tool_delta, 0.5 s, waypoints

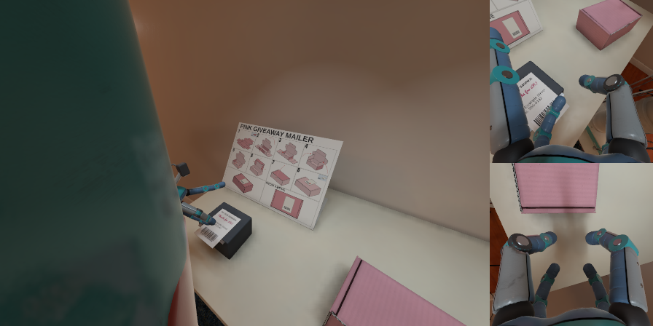R 392 284 -27, 3 96 27, 100 -3 -3, 53, tips 0 -33 123, 33 0 123, 0 33 123, -32 0 123. L -91 299 266, 83 56 -7, 42 -69 -59, 29, tips 0 22 122, 93 0 111, 0 -20 122, -94 0 111. Base. Head 60 30. Camera 459, -1 48 88, 100 2 0

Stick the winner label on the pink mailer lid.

R500500500500500500501t500500500i500500500m500501500r500500500 L482460465489514462504t500501500i503500497m500497501r497500497 B500500500 E500500
